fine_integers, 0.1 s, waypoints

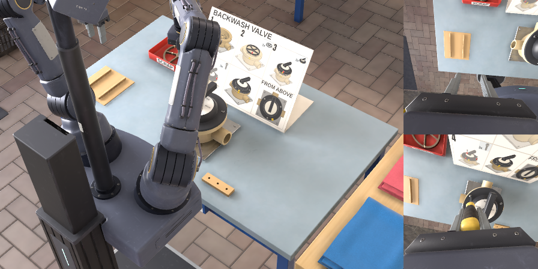R 455 96 254, 0 0 -100, 33 -95 0, 29. L 325 377 307, 0 0 -100, 0 -100 0, 46. Base. Camera -645 -980 1540, 50 47 -73, 65 -76 -5
45537,9552,25377,-30976,-5178,21,2889,32525,37679,30673,-31404,2,-48,4586,0,0,0

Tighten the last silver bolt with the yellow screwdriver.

45456,9616,25184,-30722,6708,33,0,32493,37694,30702,-31322,89,58,4586,-23,35,14
